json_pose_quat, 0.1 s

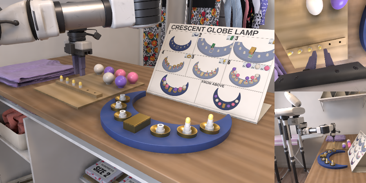R 614 188 87, 0 -1 -100, 3 -100 1, 24. Base. Camera 72 -578 337, 71 61 -34, 66 -75 1
{"arm": {"position": [0.614, 0.188, 0.087], "rotation": [0.003, 1.000, 0.013, -0.002], "gripper": 0.024}, "base": [0.000, 0.000, 0.000]}

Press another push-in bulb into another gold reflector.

{"arm": {"position": [0.614, 0.190, 0.069], "rotation": [0.001, 1.000, 0.013, -0.001]}}
